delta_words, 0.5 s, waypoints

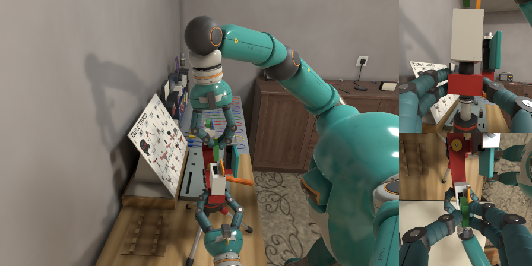R 42 308 538, 15 99 1, 99 -15 5, 4, tips 0 -11 144, 12 11 145, -12 10 146. L 50 471 531, -11 -34 93, 99 0 12, 35, tips 0 27 145, 12 -26 146, -12 -25 146. Base. Camera 747, 1 47 88, 100 -1 0

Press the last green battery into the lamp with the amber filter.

R down 15 near 1 tipaway 0 close 4t500531480i500476487m500474486 L left 1 down 1 away 2 tipaway 0 close 15t500465484i500528489m500529487 B500500500
